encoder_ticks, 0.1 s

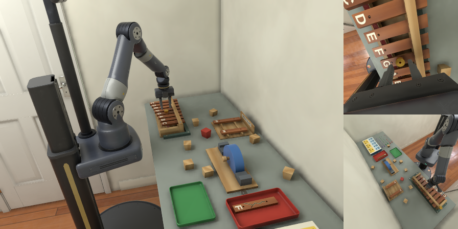R joints -36 41 92 0 47 -43, 420 257 99, 0 -1 -100, 98 -20 0, 40. Torso joints 525. Base. Camera -17 -1040 737, 30 84 -45, 92 -38 -9
1642,2516,3094,2044,2583,1564,40,525,0,0,2048

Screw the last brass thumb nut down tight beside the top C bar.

1642,2518,3096,2045,2579,1564,40,525,0,0,2048
